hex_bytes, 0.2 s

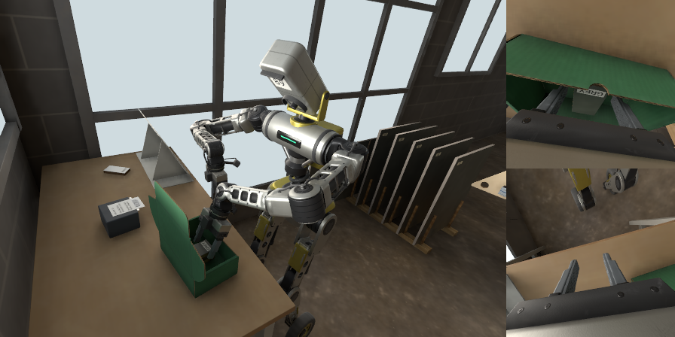R -93 647 940, 7 100 4, 49 -1 -87, 45. L -108 685 674, -33 91 -27, 64 0 -77, 80. Base. Camera 736, 4 48 88, 100 -8 0

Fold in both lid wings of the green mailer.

7238986C776C75C68096676C7FF6BE80080080045F800800800
